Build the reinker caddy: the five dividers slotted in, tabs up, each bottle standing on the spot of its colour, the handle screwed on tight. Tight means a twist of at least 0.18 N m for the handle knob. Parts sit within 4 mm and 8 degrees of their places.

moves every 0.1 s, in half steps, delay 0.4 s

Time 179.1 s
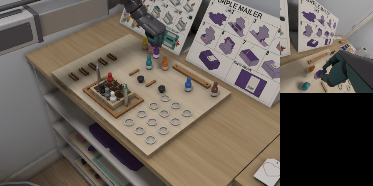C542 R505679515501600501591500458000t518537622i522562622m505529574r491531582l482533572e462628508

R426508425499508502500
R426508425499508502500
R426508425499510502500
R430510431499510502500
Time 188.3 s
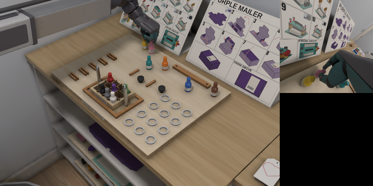C542 R504697551500600500595500468000t521534622i521562623m505529574r491531582l482533572e460644537

Rt501508497i500494499
Rt502506498
hold
hold
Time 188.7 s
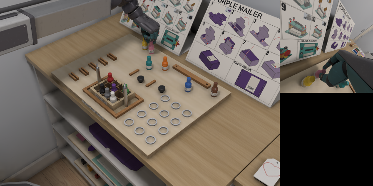C542 R504697551500600500595500468000t520535623i521561622m505529574r491531582l482533572e460643537

R499470491500512500500
R494444481500524500500
R483440455500532500500
R472452432500536500500
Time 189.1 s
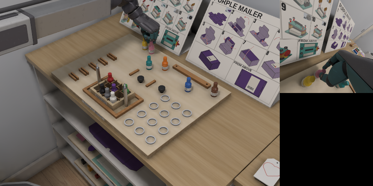C542 R504697551500600500595500468000t521535623i522561622m505529574r491531582l482533572e460643537

R465470416500538500500
R464484409499540502500
R465490407499540502500
R463490405499540502500
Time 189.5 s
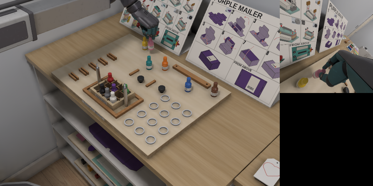C542 R502688546500600500589500454000t521535623i522561622m505529574r491531582l482533572e459636536

R463488407499540502500
R463488407499540502500
R465490407499540502500
R463492407499540502500
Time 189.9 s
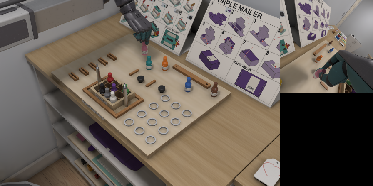C542 R494683528500600501573501431000t521535623i522561622m505529574r491531582l482533572e455632525

R463490407499540502500
R463490407499540502500
R463490405499540502500
R465492407499540502500
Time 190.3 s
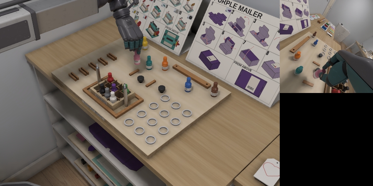C542 R486681509500600502550502414000t521535623i522561622m505529574r491531582l482533572e452629512

R465500407499540502500
R468510415500538500500
R477526442500530500500
R490536470499520502500
